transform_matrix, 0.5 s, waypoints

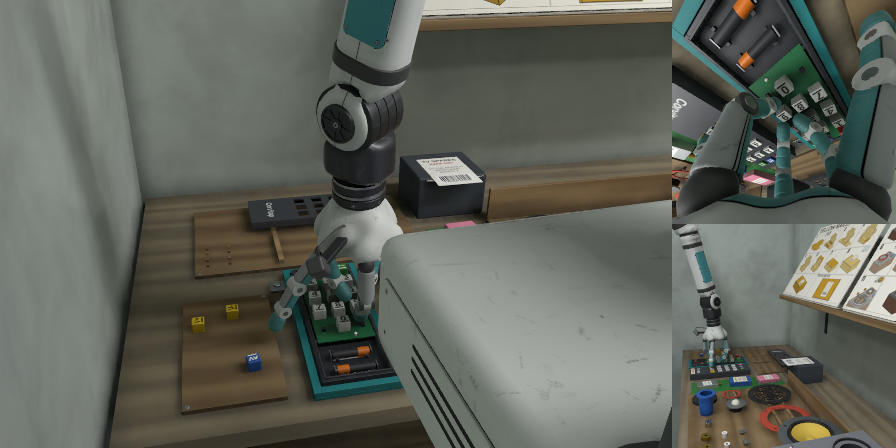R 474 132 856, 11 -4 -99, 99 -9 11, 23, tips 0 -19 148, 104 -33 136, 12 16 146, -12 15 147, -104 -34 136. Base. Camera -133 320 1289, 86 -23 -46, -25 -97 0
matrix: 0.098 0.989 0.106 0.474 0.995 -0.095 -0.038 0.132 -0.028 0.109 -0.994 0.856; gripper: 0.023; thumb: 0.000 -0.019 0.148; index: 0.104 -0.033 0.136; middle: 0.012 0.016 0.146; ring: -0.012 0.015 0.147; little: -0.104 -0.034 0.136
base: 0.000 0.000 0.000

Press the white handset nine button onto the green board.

matrix: 0.099 0.989 0.106 0.474 0.995 -0.095 -0.038 0.133 -0.028 0.109 -0.994 0.868; thumb: 0.000 -0.019 0.147; index: 0.110 -0.035 0.131; middle: 0.012 0.016 0.147; ring: -0.011 0.015 0.146; little: -0.110 -0.036 0.131
